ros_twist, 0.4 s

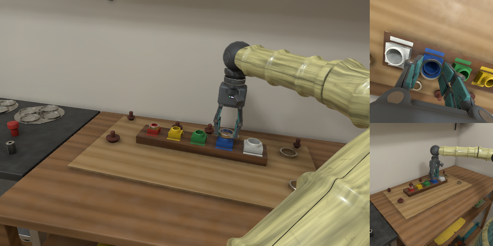R 801 -338 94, 0 0 -100, 5 100 0, 48. Base. Camera 15 -314 461, 90 13 -42, 18 -98 7

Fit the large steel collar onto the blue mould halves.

twist: {linear: {x: -0.002, y: 0.003, z: -0.013}, angular: {x: 0.00, y: 0.00, z: 0.00}}
gripper: {position: 0.042}
cmd_vel: {linear: {x: 0.000, y: 0.000}, angular: {z: 0.000}}
